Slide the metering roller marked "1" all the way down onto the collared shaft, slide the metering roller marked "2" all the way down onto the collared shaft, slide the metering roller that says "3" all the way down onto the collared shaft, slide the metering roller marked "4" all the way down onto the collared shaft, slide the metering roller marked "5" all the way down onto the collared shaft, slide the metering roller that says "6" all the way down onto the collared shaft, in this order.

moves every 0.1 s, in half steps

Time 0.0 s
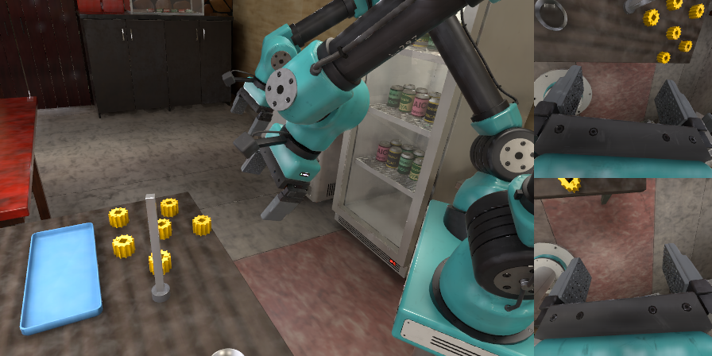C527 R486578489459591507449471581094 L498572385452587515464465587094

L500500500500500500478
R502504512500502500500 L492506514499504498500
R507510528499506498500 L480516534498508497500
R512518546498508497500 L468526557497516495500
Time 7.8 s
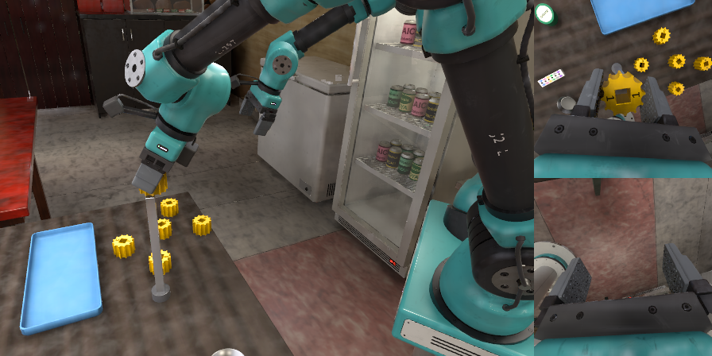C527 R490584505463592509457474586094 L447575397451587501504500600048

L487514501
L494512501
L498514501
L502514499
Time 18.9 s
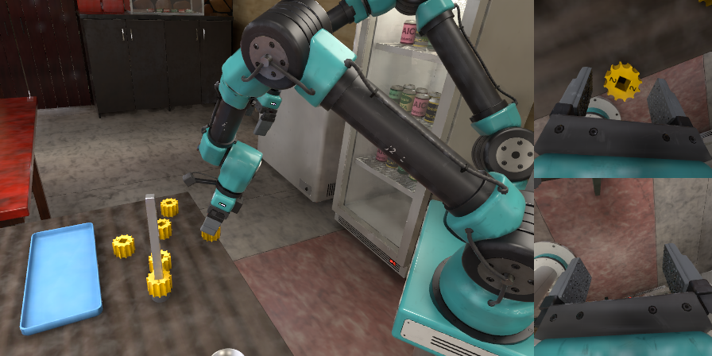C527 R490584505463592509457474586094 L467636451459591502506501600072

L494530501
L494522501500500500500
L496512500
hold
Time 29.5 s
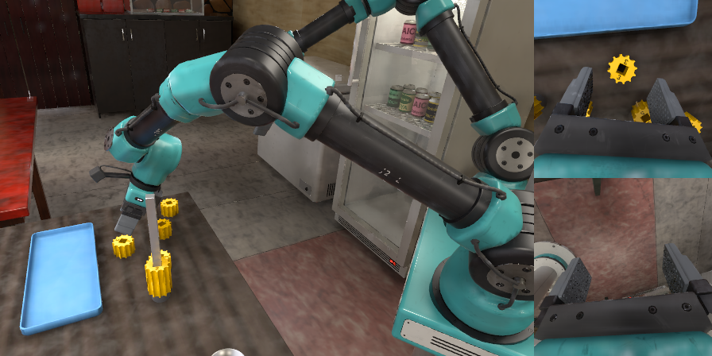C527 R490584505463592509457474586094 L420623432455589491481500598072

hold
hold
L495518498
L489538497
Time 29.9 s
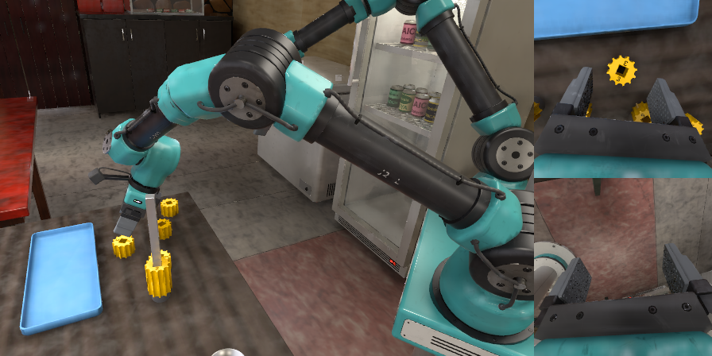C527 R490583505463592509457474586094 L419624432455589492482500598072

L486554496
L485556497
L487550498
L489540497501502502490
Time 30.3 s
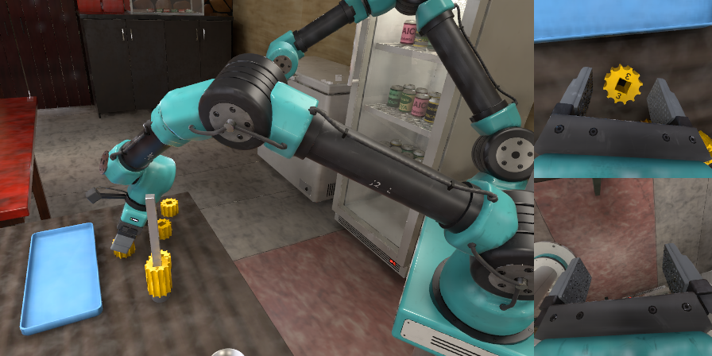C527 R490584505463592509457474586094 L416637431455589492482500598072

L492532498
L493522499500500500500
L496512500
hold
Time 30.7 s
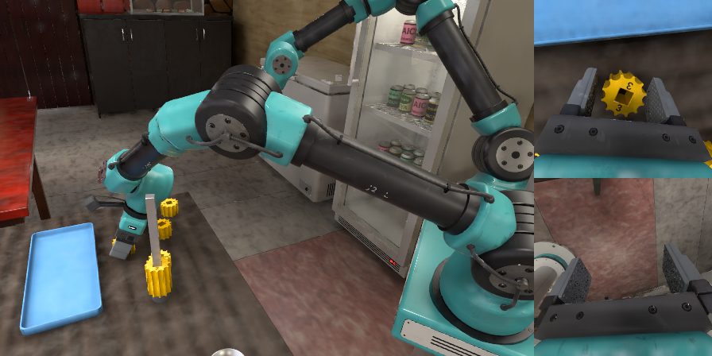C527 R490584505463592509457474586094 L414641431455589492482500598062

hold
L500500500500500500478
hold
hold
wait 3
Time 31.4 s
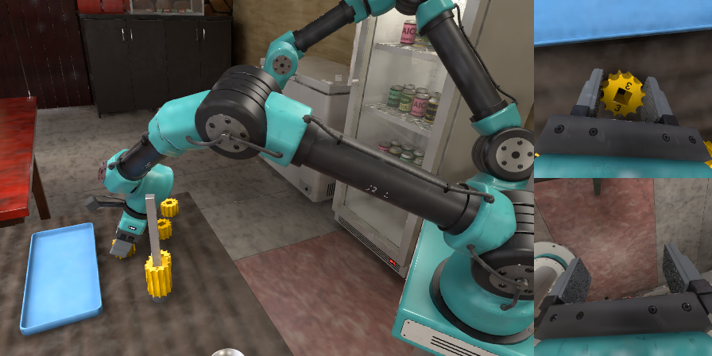C527 R490584505463592509457474586094 L414641431455589492482500598049

hold
hold
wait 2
L504476500
L510448497
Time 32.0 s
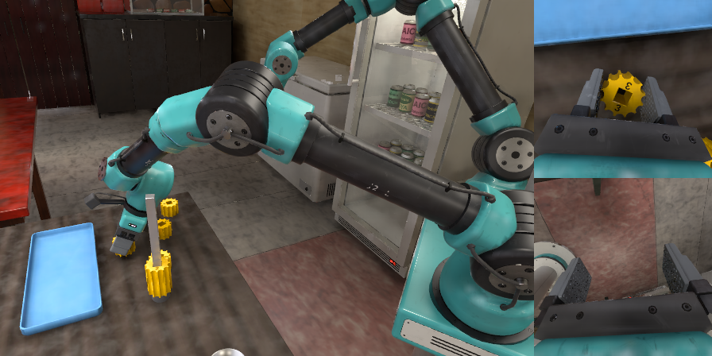C527 R490584505463592509456474586094 L415639431455589492482500598048

L521424493500498500500
L534412490500494500500
L543406487500492500500
L546410483499492498500
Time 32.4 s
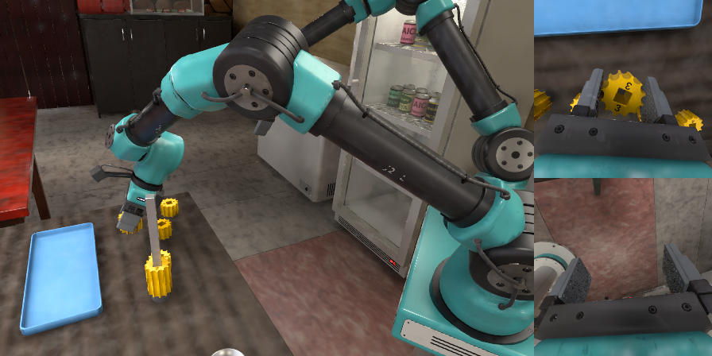C527 R490584505463592509456474586094 L423618428454589490478500598048

L547410482499492498500
L549410481500492500500
L549410481500490500500
L548412480499490498500
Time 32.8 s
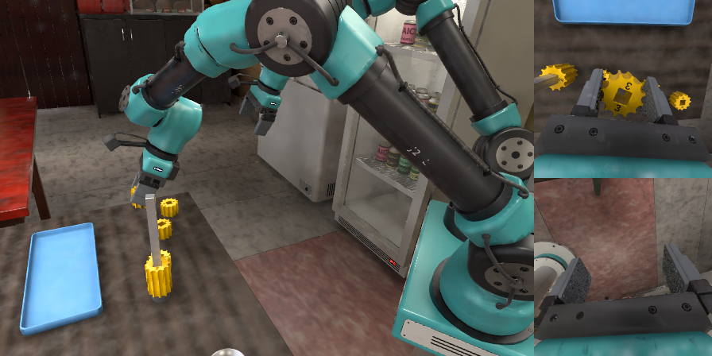C527 R490584505463592509456474586094 L432600425455588488472499596048

L551412476499490498500
L550412471500488500500
L549418461499486498500
L552426450499486498500
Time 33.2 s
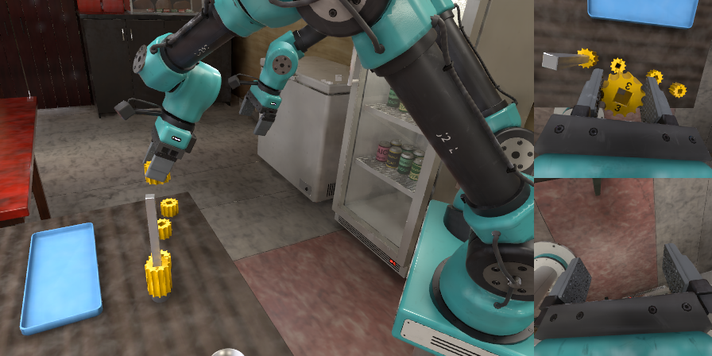C527 R490584505463592509456474586094 L445579417457589483463500593048

L552446434500484500500
L547468425500484500500
L536488434499488498500
L524498452499492498500
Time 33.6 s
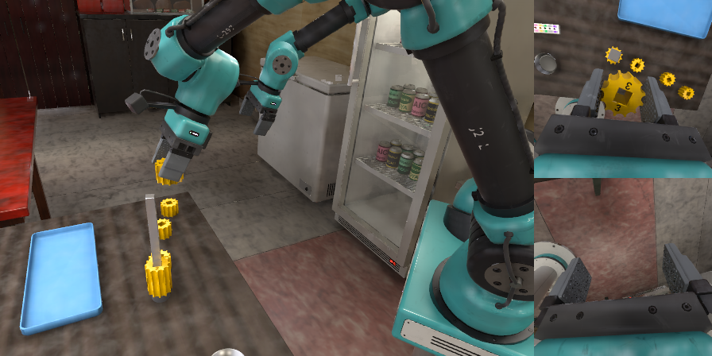C527 R490584505463592509456474586094 L454573402459589479454500589048

L510502473
hold
hold
hold
L482502492
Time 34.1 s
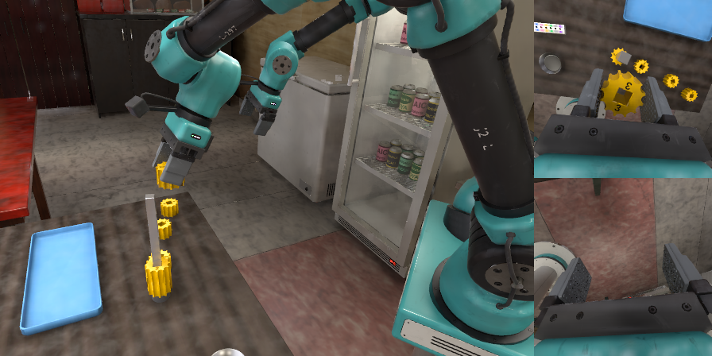C527 R490584505463592509457474586094 L455574400459589479453500589048

L465504483
L463508480
L471508485
L480510489
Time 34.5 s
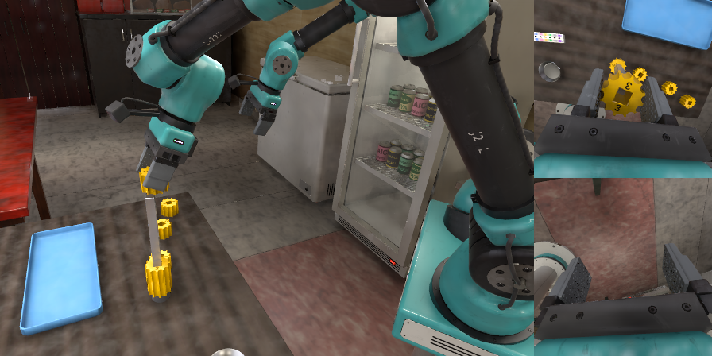C527 R490584505463592509456474586094 L448575397460589479453500588048

L487510493
L494512497
L497514499
L500514500
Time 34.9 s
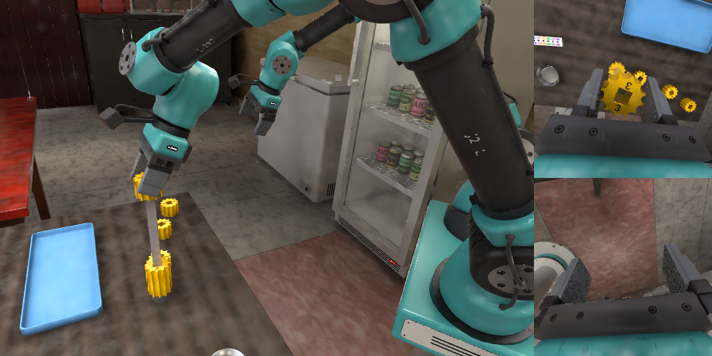C527 R490583505463592509457474586094 L446578396459589479453500589048

L500514500
L500514500
L500516500
hold
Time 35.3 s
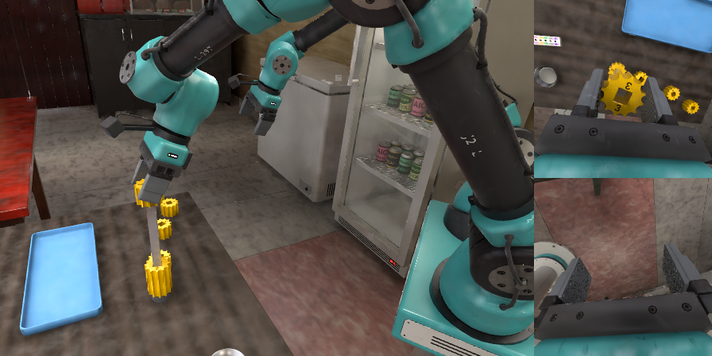C527 R490584505463592509456474586094 L446581396459589479453500589048

hold
hold
L500516500500500500509
L500532500
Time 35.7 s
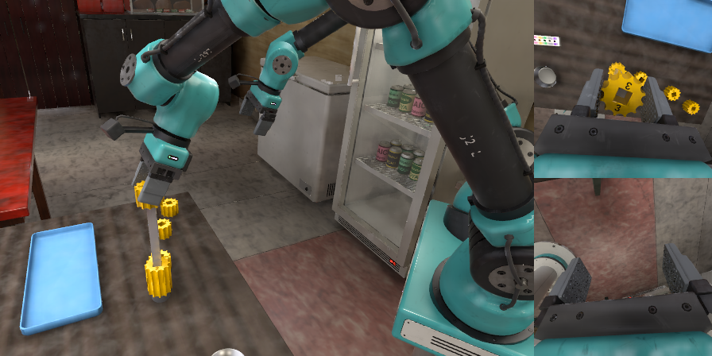C527 R490583505463592509457474586094 L446583396459589479453500588048

L500534500497498506500
L500526500493498513500
L500522500489500520500
L499520498484500528500
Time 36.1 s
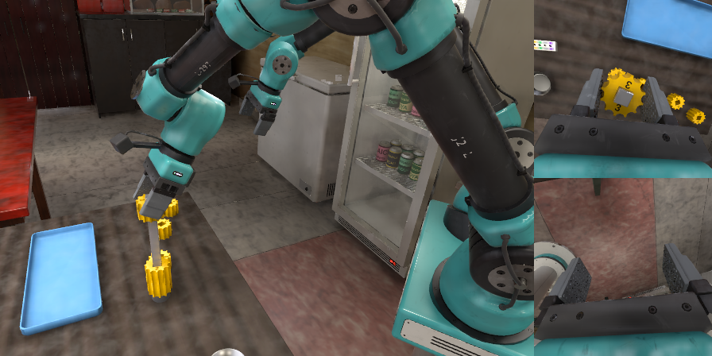C527 R490584505463592509456474586094 L446589395451584474453500588049

L499518498483500530500
L497518499484500532500
L497518499482500533500
L498518501481500531500
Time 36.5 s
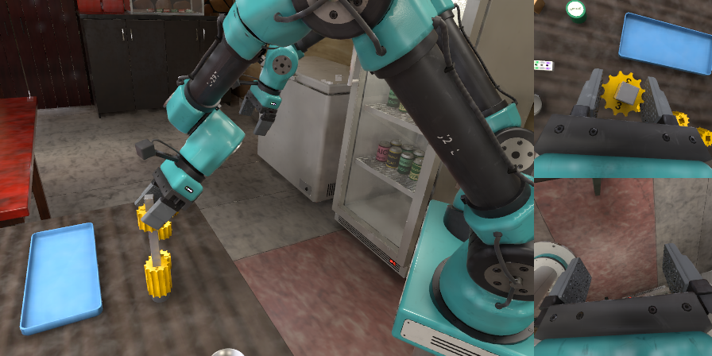C527 R490584505463592509457474586094 L445593395433566465453500588049

L500516500481500531500
L500518500482500533500
L498518501486500528500
L498524501489500520500
